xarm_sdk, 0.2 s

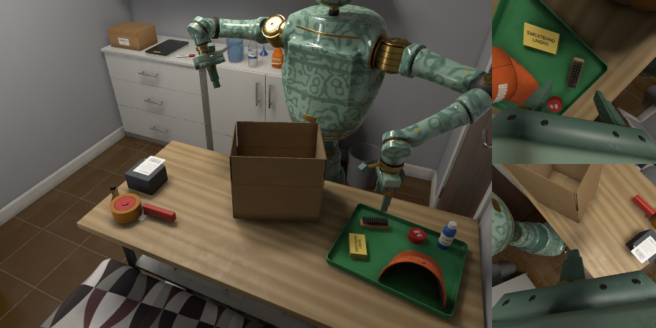R 355 -302 351, 10 42 -90, 97 -23 0, 0. L 334 392 136, 0 0 -100, -84 -55 0, 79. Base. Camera 1260 617 919, -61 -53 -60, -64 77 -2
right.set_servo_cartesian([355.1, -301.7, 351.5, 179.9, -25.8, 76.6])
right.set_gripper_position(0)
left.set_servo_cartesian([333.8, 392.3, 136.0, 179.8, -0.2, -56.9])
left.set_gripper_position(610)
base.move(0.0, 0.0, 0.0)

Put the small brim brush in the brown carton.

right.set_servo_cartesian([355.1, -301.7, 351.4, 179.9, -25.8, 76.5])
left.set_servo_cartesian([332.1, 391.2, 113.6, 179.8, -0.2, -57.4])
left.set_gripper_position(409)
